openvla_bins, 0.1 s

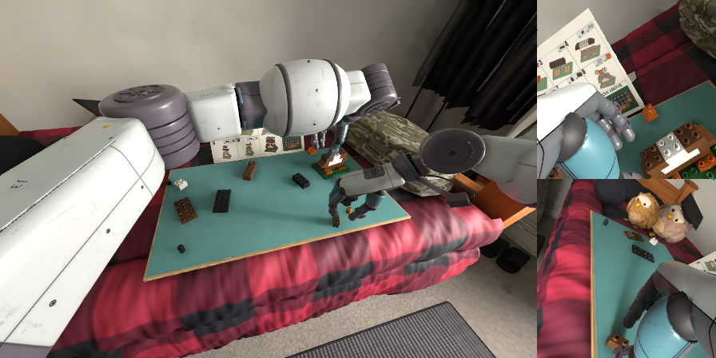R 208 94 492, -8 73 68, -97 -22 11, 14, tips 21 34 153, 23 82 154, 8 54 93. L 199 -109 635, -2 74 67, 39 62 -68, 42, tips 21 -27 153, 34 -89 154, 9 -88 154. Camera 481, 0 -74 -68

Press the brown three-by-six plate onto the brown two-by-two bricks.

128 128 128 128 128 128 30 128 128 128 128 128 128 128 128 128 128 128 128 128 128 128 123 128 138 128 126 119 128 127 139 114
